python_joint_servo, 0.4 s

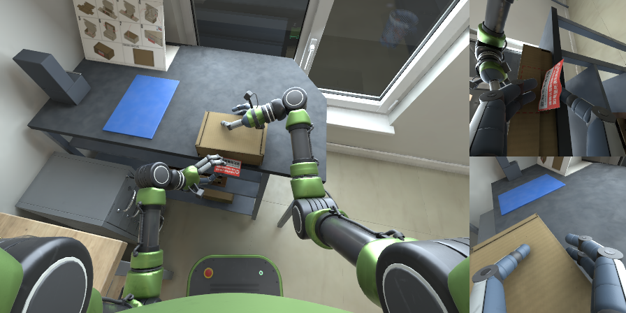R joints -4 21 87 73 -103 43, 625 14 909, 43 71 -56, 80 -58 -13, 55, tips 0 -37 145, 12 35 146, -12 35 146. L joints 2 -15 120 35 -91 -52, 452 49 852, 48 -84 -24, -25 13 -96, 30, tips 0 22 143, 12 -24 145, -12 -26 145. Torso joints 552. Base. Head 0 60. Camera 99 0 1541, 50 0 -87, 0 -100 0
right.servo_j([-0.070, 0.365, 1.517, 1.266, -1.797, 0.759])
right.gripper.move(0.055)
right.move_thumb(0.000, -0.037, 0.145)
right.move_index(0.012, 0.035, 0.146)
right.move_middle(-0.012, 0.035, 0.146)
left.servo_j([0.027, -0.261, 2.092, 0.605, -1.586, -0.904])
left.gripper.move(0.030)
left.move_thumb(0.000, 0.022, 0.143)
left.move_index(0.012, -0.024, 0.145)
left.move_middle(-0.012, -0.026, 0.145)
torso.move(0.552)
base.move(0.000, 0.000, 0.000)
head.move(0.001, 1.047)

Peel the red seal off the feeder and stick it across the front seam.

right.servo_j([-0.074, 0.359, 1.519, 1.246, -1.797, 0.756])
right.gripper.move(0.040)
right.move_thumb(0.000, -0.032, 0.145)
right.move_index(0.012, 0.035, 0.147)
right.move_middle(-0.012, 0.026, 0.145)
left.servo_j([0.108, -0.283, 2.071, 0.740, -1.466, -1.297])
left.gripper.move(0.008)
left.move_thumb(0.000, 0.017, 0.143)
left.move_index(0.012, -0.016, 0.144)
left.move_middle(-0.012, -0.018, 0.144)
head.move(-0.002, 1.047)
